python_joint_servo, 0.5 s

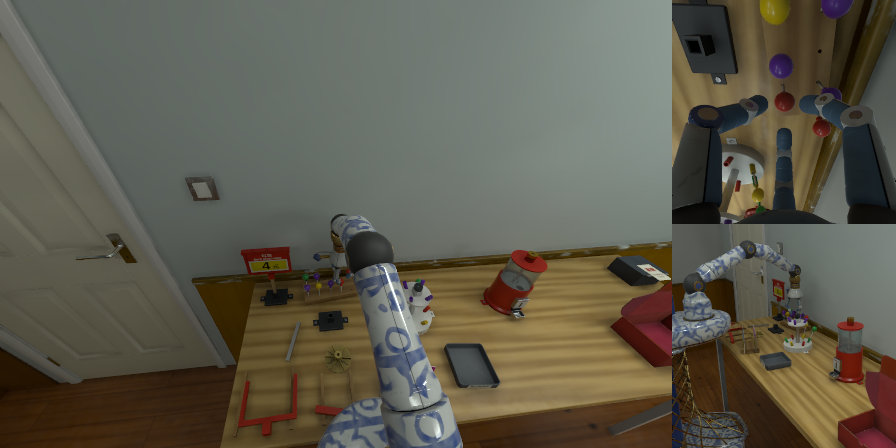R joints -7 58 -5 64 4 58 32, 656 46 119, 0 -1 -100, 87 -49 0, 37, tips 0 -27 147, 23 13 147, -23 13 146. Torso joints 586. Base. Camera 27 141 845, 80 -9 -59, -12 -99 0
arm.servo_j([-0.126, 1.018, -0.088, 1.116, 0.076, 1.013, 0.550])
arm.gripper.move(0.037)
arm.move_thumb(0.000, -0.027, 0.147)
arm.move_index(0.023, 0.013, 0.147)
arm.move_middle(-0.023, 0.013, 0.146)
torso.move(0.586)
base.move(0.000, 0.000, 0.000)

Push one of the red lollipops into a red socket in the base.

arm.servo_j([-0.125, 1.045, -0.085, 1.115, 0.078, 0.986, 0.550])
arm.gripper.move(0.033)
arm.move_thumb(0.000, -0.023, 0.147)
arm.move_index(0.020, 0.012, 0.147)
arm.move_middle(-0.021, 0.012, 0.147)
